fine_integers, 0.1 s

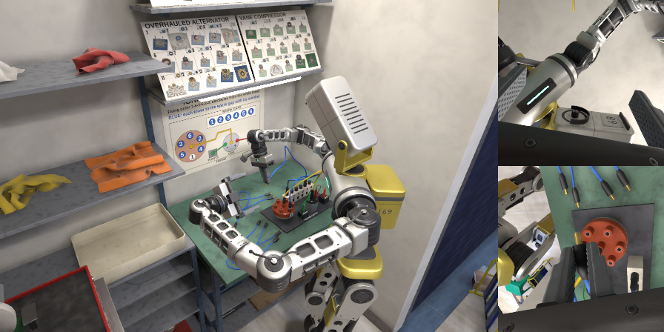R 319 -275 254, -26 25 -93, 64 -68 -36, 14. L 388 37 413, -69 -71 -13, 41 -53 74, 110. Base. Camera 342 911 1043, 4 -86 -52, -100 -5 -1
31934,-27477,25352,-26014,-10352,2149,1399,38756,3725,41275,18269,-380,-10912,11000,0,0,0

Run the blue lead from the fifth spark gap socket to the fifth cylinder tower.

30851,-25442,22971,-27021,-12039,4185,0,38767,3747,41232,18263,-378,-10912,11000,-11,10,1
